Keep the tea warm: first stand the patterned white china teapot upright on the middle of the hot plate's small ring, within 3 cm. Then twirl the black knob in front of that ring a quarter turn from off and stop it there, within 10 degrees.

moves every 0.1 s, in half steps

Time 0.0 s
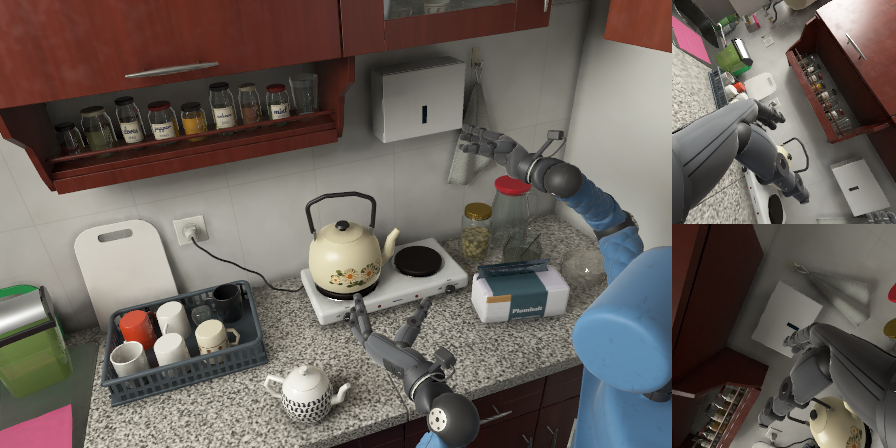C530 R565597514404483521520508598096t517487622i529606624m506607625r482607621e655656505 L514631418519483597597488479096t517513622i529394624m506393625r482393621e506701330

R501496496 L501498496
R503492497 L503492497e513510515
R504478496e493490502 L504478496e537516539
R505462494e486478503 L504460496501500501500e552508550
R504450496e478472504 L504450496e555492553
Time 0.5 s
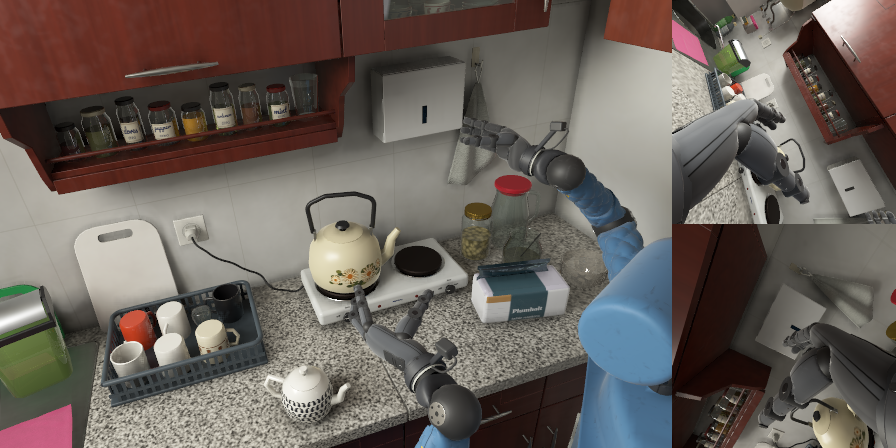C530 R566592513404483521520508598096t517487622i529606624m506607625r482607621e654654505 L514625418520482596597489478096t517513622i529394623m506393625r482393621e513702337

R503442494501500501500e471470506 L501444496e551480554
R498450496e478468504 L500452497e543476542
R500458497e489468501 L500460497e538476529
R500462497e493468499 L500462497e538476527
R500462497e496466499 L500464497e542478528
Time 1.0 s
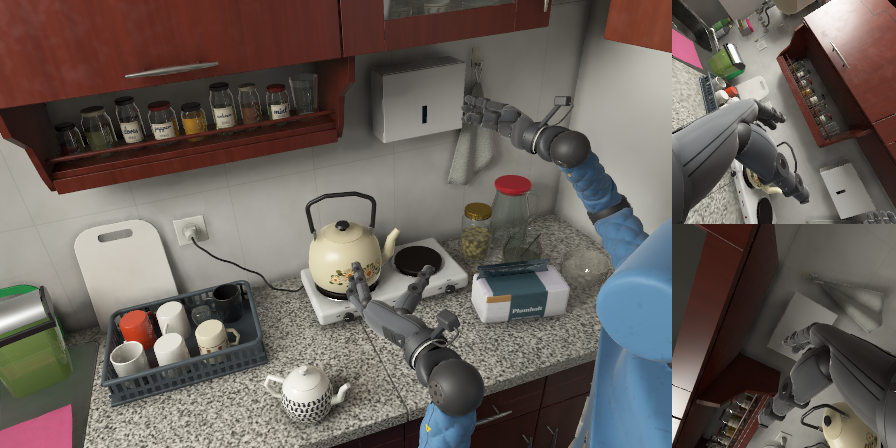C530 R566579513404482521520508598096t517487622i529606623m506607625r482607621e650645506 L514613418520482596597489478096t517513622i529394623m506393625r482393621e524696348

R498474496e508468497 L500474497e551484525
R498488496e508482497 Le545496522
L500498497
R500498497499500499500
R500496497
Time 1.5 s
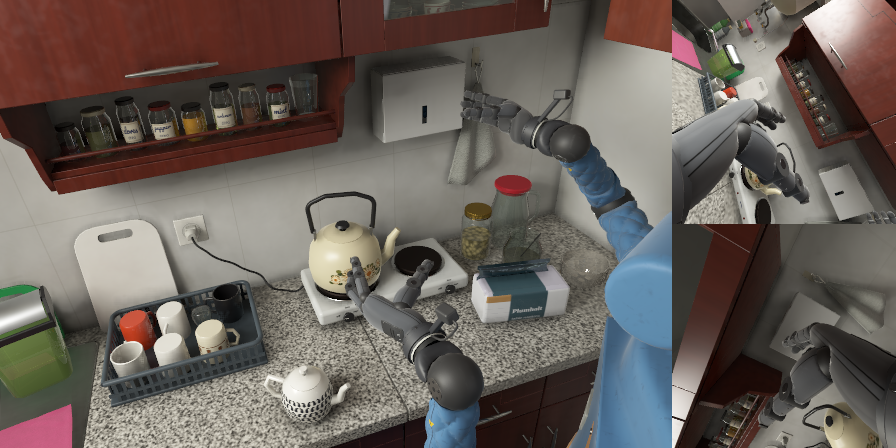C530 R565578514404483521520509598096t517487622i529606623m506607625r482607621e651640505 L514612418519482597597489479096t517513622i529394623m506393625r482393621e533695352

L501494496500500500500
hold
Rt500496499i501505498m500502499r500501500 L504496496
Rt500488495i501513493m500509495r499506497
Rt500481489i502520487m500515490r499510494
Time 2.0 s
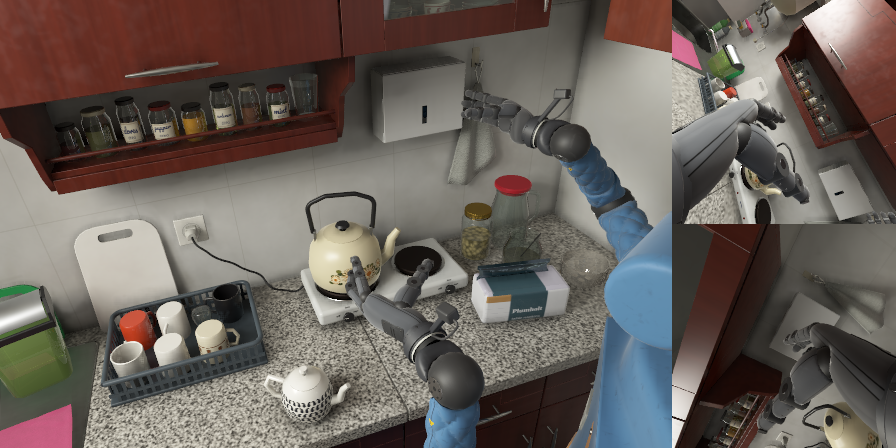C530 R565578514404483521520509598096t517483620i530611621m506610623r482609620e651640505 L514611418519483597597489479096t517513622i529394623m506393625r482393621e532694352

Rt500481486i502518486m500516488r498518487
Rt500487489i502513488m500516488r498518486
Ri501506493m500510492r499512490
Rr499506495
hold
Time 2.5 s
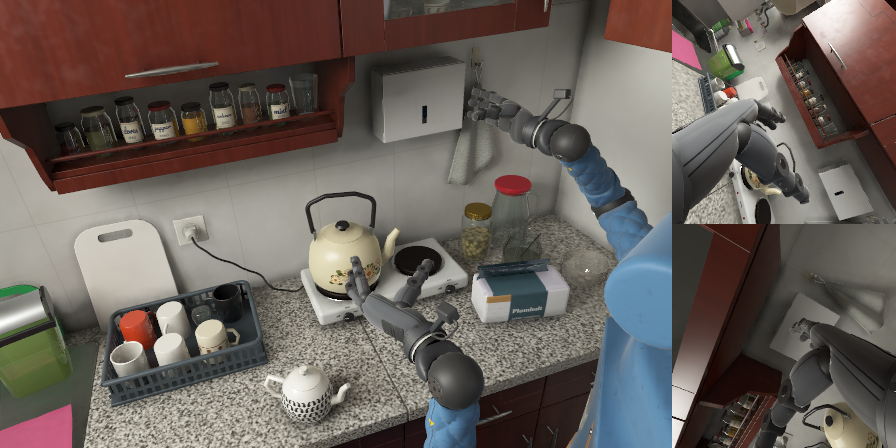C530 R565578514404483521520509598096t517463606i532630606m506631608r480630604e651640505 L514611418519483597597489479096t517513622i529394623m506393625r482393621e532694352

hold
R497498494500498500500
R488502489496492502500
R475508483492486503500e493504502
R462512476486480506500e487502502
R452516470480472507500e486508503
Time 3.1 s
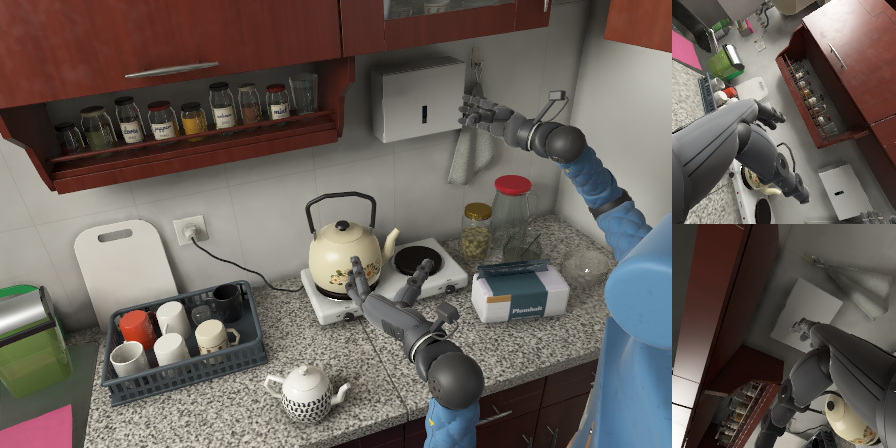C530 R560580511403481512510515598096t517463606i532630606m506631607r480631604e649641505 L514611418519483597597489479096t517513622i529394623m506393625r482393621e532694352

R443522459473464508500e480512504
R437528450466458510500e479512502
R432530441459454512500e476514502
R432532429452450511500e472512501
R431532418442446510500e470514503
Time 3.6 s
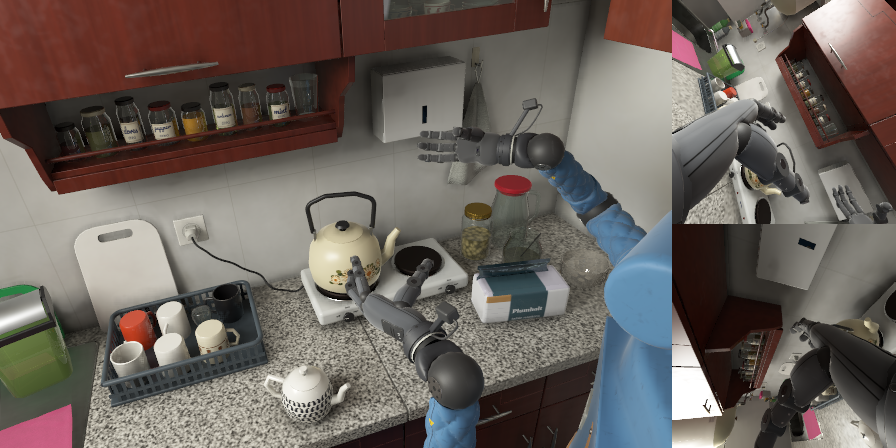C530 R541588496406470481468547582096t517463606i532630606m506631607r480631604e643644506 L514611418519483597597489479096t517513622i529394623m506393625r482393621e532694352

R434530412430444509500e463516502
R441526408421442506500e462518500
R448522406412442504500e460520499
R455516407402442500500e459520498
R461510413395442496500e460520496
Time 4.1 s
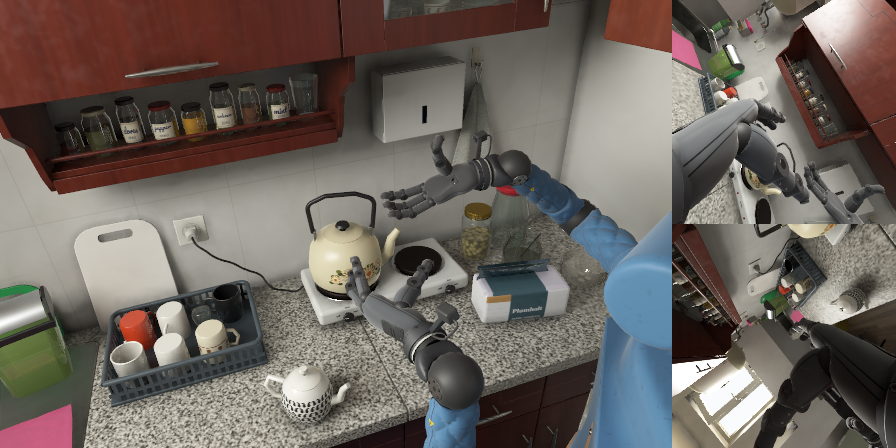C530 R526594471424443470440580500096t517463606i532630606m506631607r480631604e632649506 L514611418519483597597489479096t517513622i529394623m506393625r482393621e532694352

R464504421388444490500e454520494
R466500434383444483500e451522491
R465498446380446477500e449524488
R460500461376450473500e451524488
R455506472374452469500e451524485
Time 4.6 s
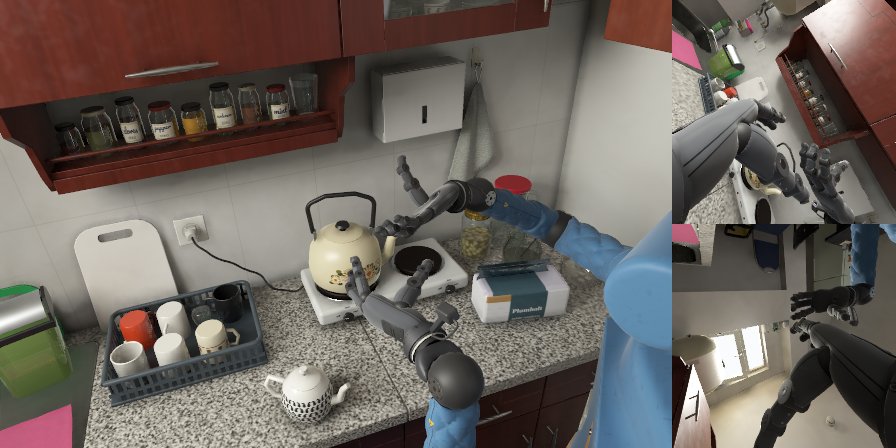C530 R515595456421439504477525406096t517463606i532630606m506631607r480631604e620654504 L514611418519483597597489479096t517513622i529394623m506393625r482393621e532694352

R450514487375456465500
R443526497375460462500
R436540501376464460500
R434556504379470460500e452528475
R432570506385476460500e458520478
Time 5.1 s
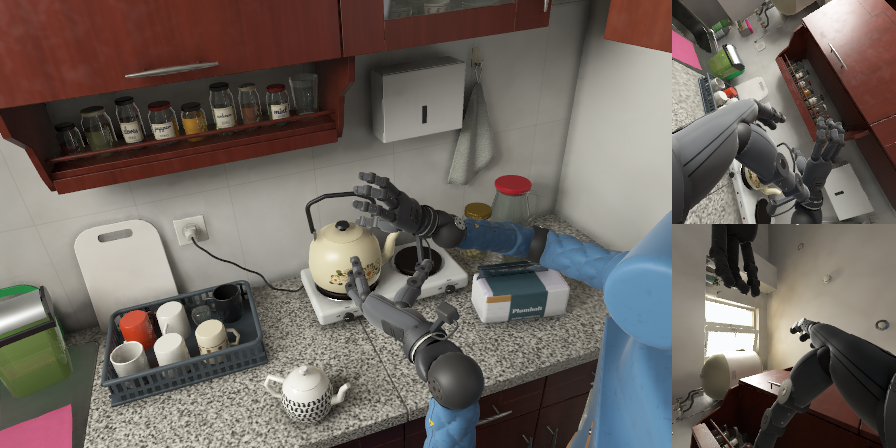C530 R497607457402490516498420440096t517463606i532630606m506631607r480631604e607661498 L514611418519483597597489479096t517513622i529394623m506393625r482393621e532694352

R435584506391482460500e461518478
R439596501395490458500e462520476
R446606497402496459500e465518476
R457610491412500460500e468516476
R465612487419506461500e471514479
